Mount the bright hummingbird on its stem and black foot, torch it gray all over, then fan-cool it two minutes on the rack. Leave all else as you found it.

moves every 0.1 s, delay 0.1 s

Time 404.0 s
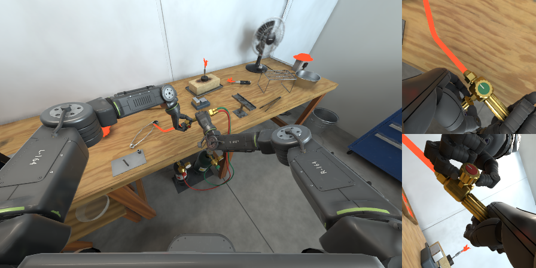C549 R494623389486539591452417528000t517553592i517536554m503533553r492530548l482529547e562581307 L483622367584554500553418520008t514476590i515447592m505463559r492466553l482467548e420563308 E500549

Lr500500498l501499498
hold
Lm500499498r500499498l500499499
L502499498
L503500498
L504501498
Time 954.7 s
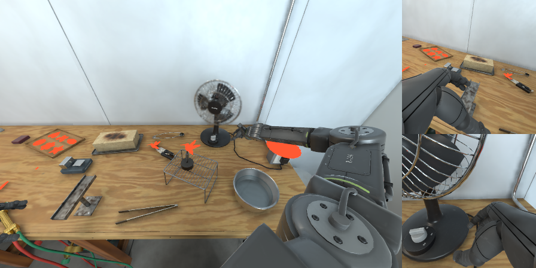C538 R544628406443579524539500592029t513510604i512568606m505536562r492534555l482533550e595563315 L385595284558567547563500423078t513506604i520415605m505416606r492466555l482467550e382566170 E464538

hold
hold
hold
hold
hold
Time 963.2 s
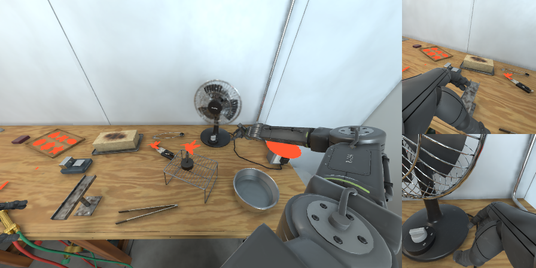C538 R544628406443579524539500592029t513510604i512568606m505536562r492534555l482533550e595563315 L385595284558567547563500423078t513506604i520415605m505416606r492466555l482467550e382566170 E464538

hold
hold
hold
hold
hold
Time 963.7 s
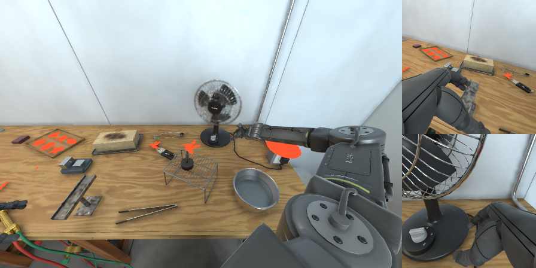C538 R544628406443579524539500592029t513510604i512568606m505536562r492534555l482533550e595563315 L385595284558567547563500423078t513506604i520415605m505416606r492466555l482467550e382566170 E464538

hold
hold
hold
hold
hold
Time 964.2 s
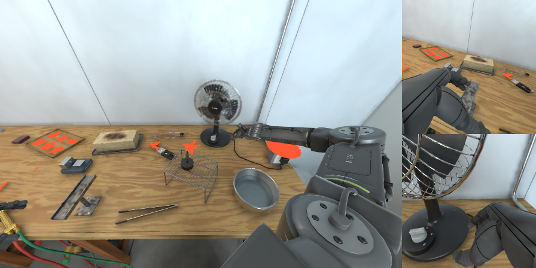C538 R544628406443579524539500592029t513510604i512568606m505536562r492534555l482533550e595563315 L385595284558567547563500423078t513506604i520415605m505416606r492466555l482467550e382566170 E464538

hold
hold
hold
hold
hold
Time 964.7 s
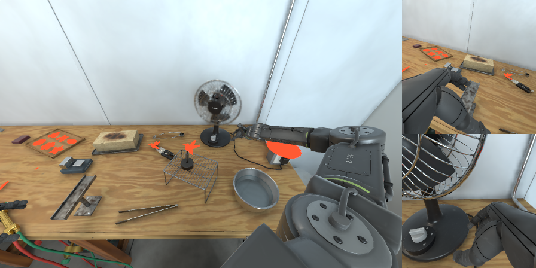C538 R544628406443579524539500592029t513510604i512568606m505536562r492534555l482533550e595563315 L385595284558567547563500423078t513506604i520415605m505416606r492466555l482467550e382566170 E464538

hold
hold
hold
hold
hold
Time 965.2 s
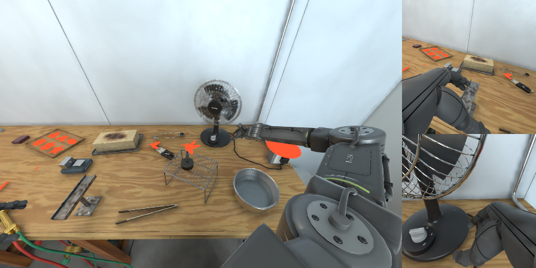C538 R544628406443579524539500592029t513510604i512568606m505536562r492534555l482533550e595563315 L385595284558567547563500423078t513506604i520415605m505416606r492466555l482467550e382566170 E464538

hold
hold
hold
hold
hold
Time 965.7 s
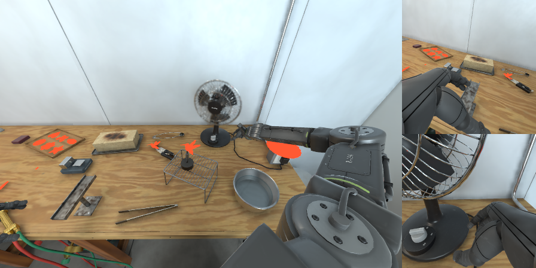C538 R544628406443579524539500592029t513510604i512568606m505536562r492534555l482533550e595563315 L385595284558567547563500423078t513506604i520415605m505416606r492466555l482467550e382566170 E464538

hold
hold
hold
hold
hold
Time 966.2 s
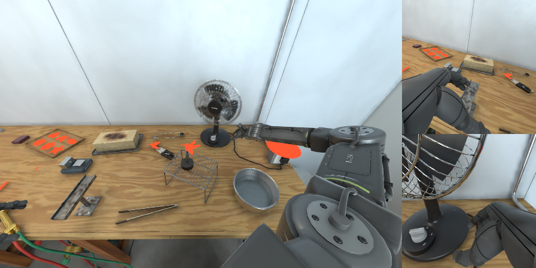C538 R544628406443579524539500592029t513510604i512568606m505536562r492534555l482533550e595563315 L385595284558567547563500423078t513506604i520415605m505416606r492466555l482467550e382566170 E464538

hold
hold
hold
hold
hold
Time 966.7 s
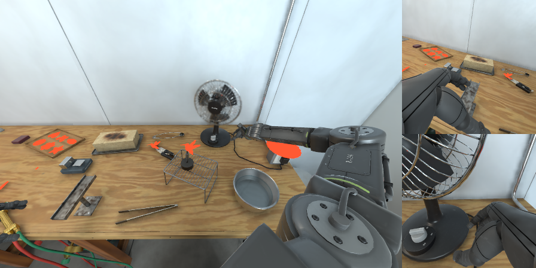C538 R544628406443579524539500592029t513510604i512568606m505536562r492534555l482533550e595563315 L385595284558567547563500423078t513506604i520415605m505416606r492466555l482467550e382566170 E464538

hold
hold
hold
hold
hold
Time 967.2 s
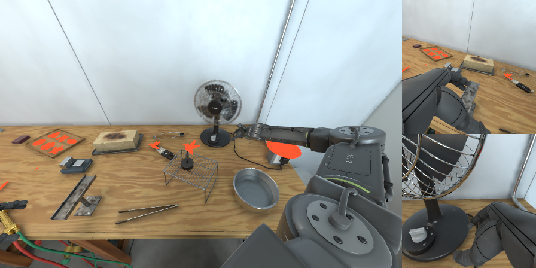C538 R544628406443579524539500592029t513510604i512568606m505536562r492534555l482533550e595563315 L385595284558567547563500423078t513506604i520415605m505416606r492466555l482467550e382566170 E464538

hold
hold
hold
hold
hold
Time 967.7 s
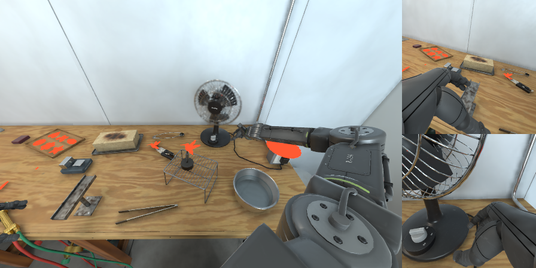C538 R544628406443579524539500592029t513510604i512568606m505536562r492534555l482533550e595563315 L385595284558567547563500423078t513506604i520415605m505416606r492466555l482467550e382566170 E464538

hold
hold
hold
hold
hold
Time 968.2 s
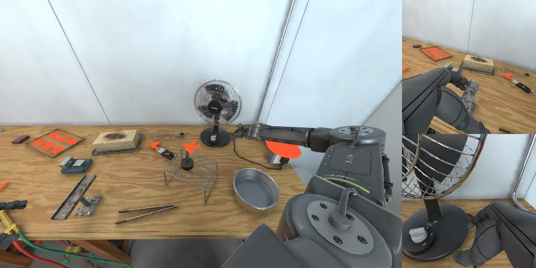C538 R544628406443579524539500592029t513510604i512568606m505536562r492534555l482533550e595563315 L385595284558567547563500423078t513506604i520415605m505416606r492466555l482467550e382566170 E464538

hold
hold
hold
hold
hold
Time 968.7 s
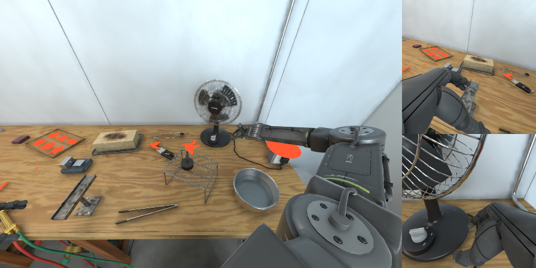C538 R544628406443579524539500592029t513510604i512568606m505536562r492534555l482533550e595563315 L385595284558567547563500423078t513506604i520415605m505416606r492466555l482467550e382566170 E464538

hold
hold
hold
hold
hold
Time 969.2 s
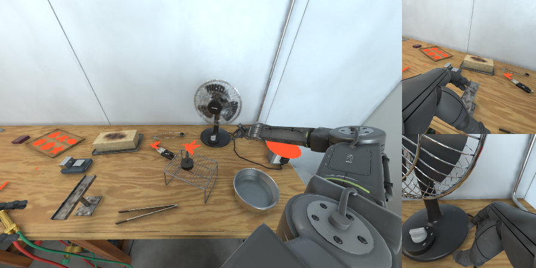C538 R544628406443579524539500592029t513510604i512568606m505536562r492534555l482533550e595563315 L385595284558567547563500423078t513506604i520415605m505416606r492466555l482467550e382566170 E464538

hold
hold
hold
hold
hold
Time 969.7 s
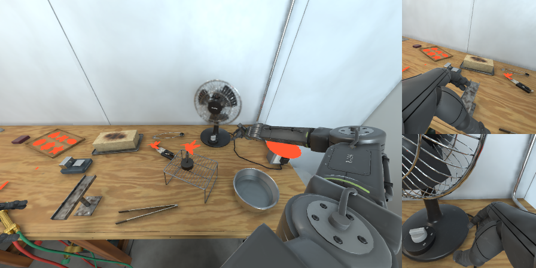C538 R544628406443579524539500592029t513510604i512568606m505536562r492534555l482533550e595563315 L385595284558567547563500423078t513506604i520415605m505416606r492466555l482467550e382566170 E464538

hold
hold
hold
hold
hold
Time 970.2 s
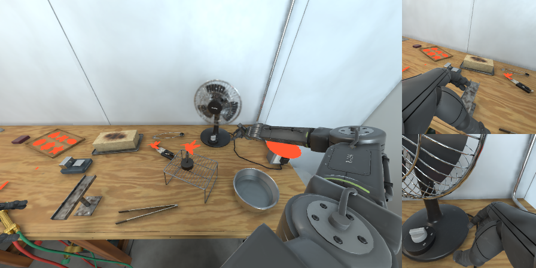C538 R544628406443579524539500592029t513510604i512568606m505536562r492534555l482533550e595563315 L385595284558567547563500423078t513506604i520415605m505416606r492466555l482467550e382566170 E464538

hold
hold
hold
hold
hold
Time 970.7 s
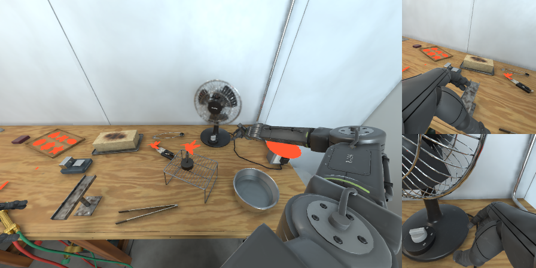C538 R544628406443579524539500592029t513510604i512568606m505536562r492534555l482533550e595563315 L385595284558567547563500423078t513506604i520415605m505416606r492466555l482467550e382566170 E464538

hold
hold
hold
hold
hold
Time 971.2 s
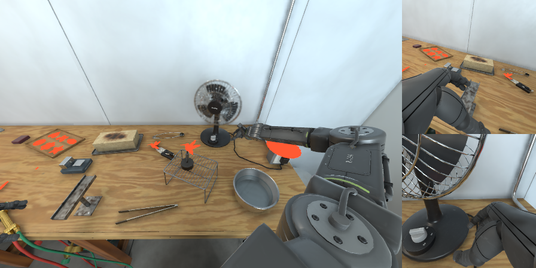C538 R544628406443579524539500592029t513510604i512568606m505536562r492534555l482533550e595563315 L385595284558567547563500423078t513506604i520415605m505416606r492466555l482467550e382566170 E464538

hold
hold
hold
hold
hold
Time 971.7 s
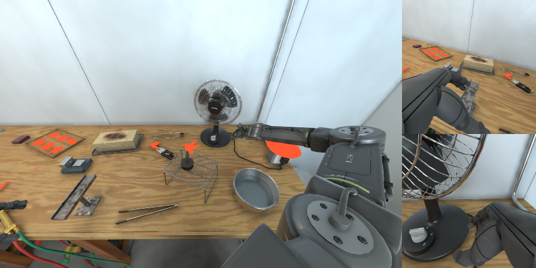C538 R544628406443579524539500592029t513510604i512568606m505536562r492534555l482533550e595563315 L385595284558567547563500423078t513506604i520415605m505416606r492466555l482467550e382566170 E464538

hold
hold
hold
hold
hold
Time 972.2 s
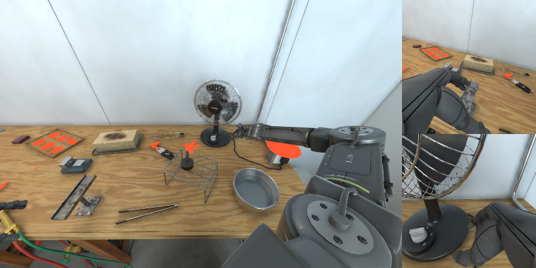C538 R544628406443579524539500592029t513510604i512568606m505536562r492534555l482533550e595563315 L385595284558567547563500423078t513506604i520415605m505416606r492466555l482467550e382566170 E464538

hold
hold
hold
hold
hold
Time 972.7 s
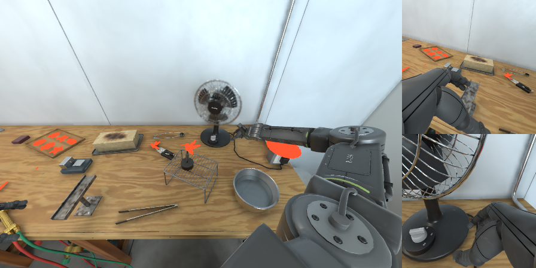C538 R544628406443579524539500592029t513510604i512568606m505536562r492534555l482533550e595563315 L385595284558567547563500423078t513506604i520415605m505416606r492466555l482467550e382566170 E464538

hold
hold
hold
hold
hold
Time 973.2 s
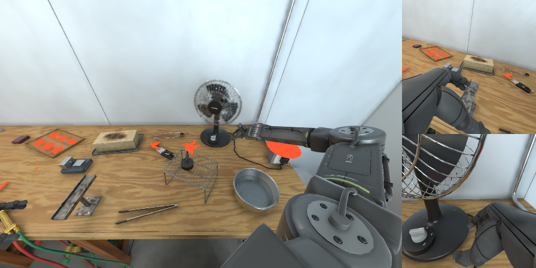C538 R544628406443579524539500592029t513510604i512568606m505536562r492534555l482533550e595563315 L385595284558567547563500423078t513506604i520415605m505416606r492466555l482467550e382566170 E464538

hold
hold
hold
hold
hold
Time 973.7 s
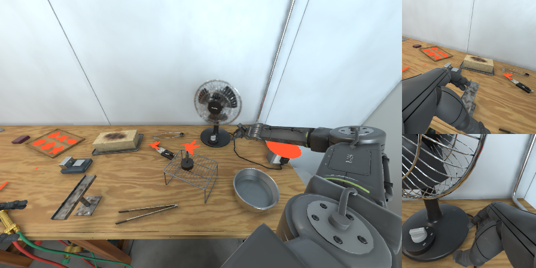C538 R544628406443579524539500592029t513510604i512568606m505536562r492534555l482533550e595563315 L385595284558567547563500423078t513506604i520415605m505416606r492466555l482467550e382566170 E464538

hold
hold
hold
hold
hold
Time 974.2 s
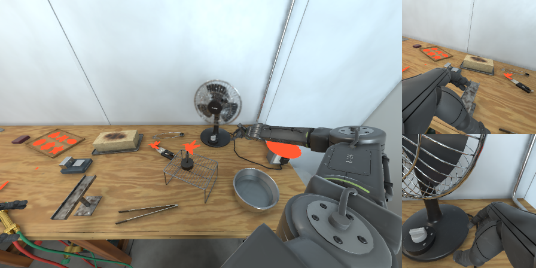C538 R544628406443579524539500592029t513510604i512568606m505536562r492534555l482533550e595563315 L385595284558567547563500423078t513506604i520415605m505416606r492466555l482467550e382566170 E464538

hold
hold
hold
hold
hold
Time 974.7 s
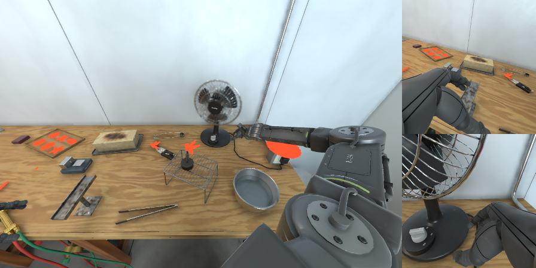C538 R544628406443579524539500592029t513510604i512568606m505536562r492534555l482533550e595563315 L385595284558567547563500423078t513506604i520415605m505416606r492466555l482467550e382566170 E464538

hold
hold
hold
hold
hold
